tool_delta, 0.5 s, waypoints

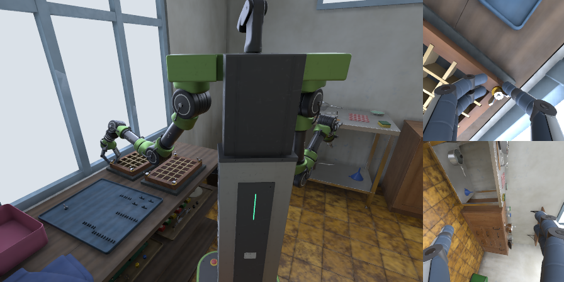R 746 496 1209, 70 28 66, 20 -96 19, 126, tips 0 -75 146, 12 74 147, -12 74 147. L -618 645 1168, 0 100 0, -100 0 -7, 24, tips 0 23 146, 12 -18 146, -12 -19 146. Base. Camera 721, 0 40 92, 100 1 0

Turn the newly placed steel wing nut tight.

R500500501i500500500m500500500 L500501480500500499494t500495500i500501500m500500500 B500500500
